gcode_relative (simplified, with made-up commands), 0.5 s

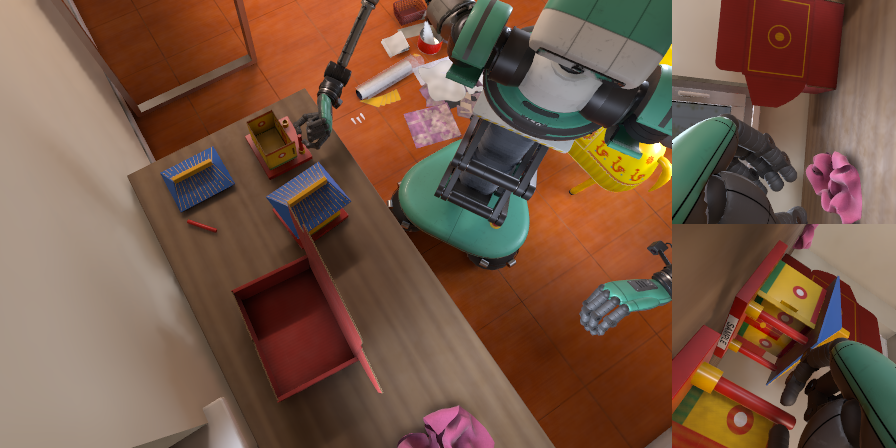R 393 -533 95, 85 -50 -13, 51 86 2, 9, tips 18 28 106, 20 61 108, 6 44 64, -10 43 56, -22 42 51. L 549 274 233, 71 1 -71, -25 94 -23, 21, tips 15 -29 124, 21 -65 126, 4 -65 125, -13 -65 122, -28 -67 109. Base. Camera 901 -145 1135, -30 -16 -94, -47 88 0

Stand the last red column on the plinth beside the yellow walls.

T1 G91 G1 X-33.3 Y19.6 Z27.1 A0.0 B0.0 C0.0 S13.7
T1 M100 (thumb) 0.0 1.7 0.7
T1 M100 (index) -1.0 0.0 0.5
T1 M100 (middle) 0.0 -0.2 6.7
T1 M100 (ring) 0.1 -2.8 6.8
T1 M100 (little) 0.4 -1.7 5.4
T2 G91 G1 X0.0 Y0.0 Z0.0 A0.0 B0.0 C0.0 S20.7
